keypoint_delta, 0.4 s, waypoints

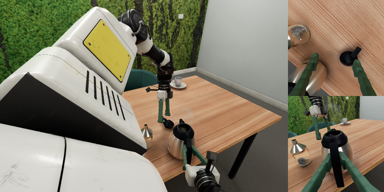R 187 511 429, -3 24 97, 100 0 3, 13. L 116 534 677, 4 96 -27, 48 21 85, 95. Camera 1360, 0 50 86, 100 0 0

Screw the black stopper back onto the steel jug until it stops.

R500500500513499500487499499 L542499487456485577524533547
